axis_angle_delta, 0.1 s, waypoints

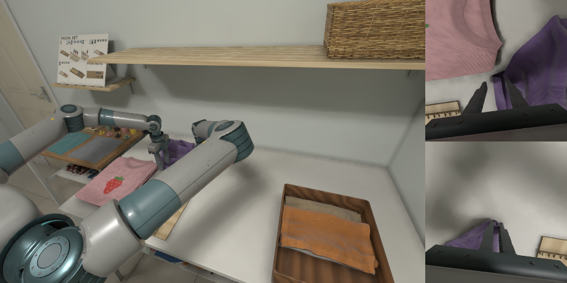R 706 -236 850, 7 0 -100, -100 2 -7, 13. L 693 18 839, 0 0 -100, 100 -2 0, 52. Base. Camera 2 -575 1533, 77 33 -54, 35 -93 -7

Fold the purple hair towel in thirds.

right position: 0.0 0.0 0.0; rotation: -0.25 0.97 -0.02 0.5; gripper: 0.8
left position: -0.1 -0.1 -1.6; rotation: -0.79 0.39 -0.47 0.1
base: 0.0 0.0 0.0
